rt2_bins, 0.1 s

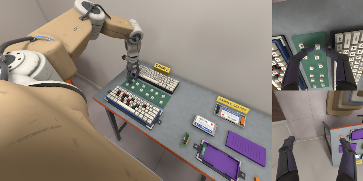R 326 -426 220, 0 0 -100, 0 100 0, 126, tips 0 -74 146, 0 74 147. L 425 480 25, 0 0 -100, 99 12 0, 23, tips 0 21 146, 0 -19 146. Base. Head 48 50. Camera 70 57 571, 43 48 -77, 74 -67 0

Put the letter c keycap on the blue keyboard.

0 128 128 128 128 128 128 0 128 128 128 128 128 128 128 128 126 128 128 128 207 128 128 128 128 128 128 128 128 128 128 128
